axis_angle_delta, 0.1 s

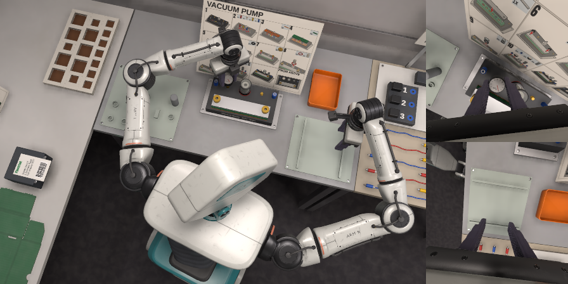R 490 -277 982, 0 0 -100, 98 22 0, 56. L 530 171 949, 0 1 -100, 80 -60 -1, 38. Base. Camera -69 -76 2267, 26 14 -96, 45 -89 -1

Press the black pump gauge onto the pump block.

right position: 0.0 0.0 0.0; rotation: 1.00 -0.08 -0.01 0.1
left position: 0.1 -0.2 -1.2; rotation: -0.75 -0.66 -0.05 0.5; gripper: 2.8
base: 0.0 0.0 0.0
